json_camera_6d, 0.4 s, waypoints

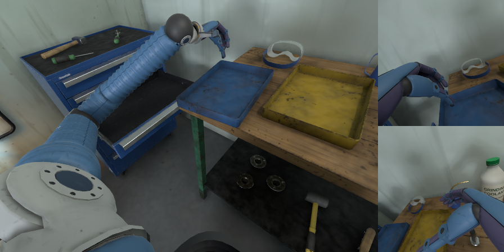R 554 -185 353, -60 -6 80, 73 -46 51, 116, tips 15 -27 139, 23 111 142, 6 111 142, -11 111 137. L 139 -301 690, 61 37 70, -29 93 -24, 29, tips 15 -18 144, 23 -62 142, 6 -62 142, -10 -63 137. Head 41 37. Camera 1286, -9 -72 -69
{"right": {"position": [0.554, -0.185, 0.353], "rotation": [-0.337, -0.887, -0.317, 0.727, -0.459, 0.511], "gripper": 0.116, "thumb": [0.015, -0.027, 0.139], "index": [0.023, 0.111, 0.142], "middle": [0.006, 0.111, 0.142], "ring": [-0.011, 0.111, 0.137]}, "left": {"position": [0.139, -0.301, 0.690], "rotation": [0.741, 0.059, -0.669, -0.289, 0.928, -0.238], "gripper": 0.029, "thumb": [0.015, -0.018, 0.144], "index": [0.023, -0.062, 0.142], "middle": [0.006, -0.062, 0.142], "ring": [-0.010, -0.063, 0.137]}, "head": [0.722, 0.652]}

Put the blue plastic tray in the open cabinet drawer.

{"right": {"position": [0.554, -0.185, 0.353], "rotation": [-0.337, -0.886, -0.319, 0.727, -0.460, 0.509], "gripper": 0.116, "thumb": [0.015, -0.027, 0.139], "index": [0.023, 0.111, 0.142], "middle": [0.006, 0.111, 0.142], "ring": [-0.011, 0.111, 0.137]}, "left": {"position": [0.213, -0.315, 0.747], "rotation": [0.733, 0.420, -0.535, -0.582, 0.794, -0.175], "gripper": 0.026, "thumb": [0.015, -0.020, 0.144], "index": [0.023, -0.062, 0.143], "middle": [0.006, -0.063, 0.142], "ring": [-0.010, -0.064, 0.137]}, "head": [0.722, 0.652]}
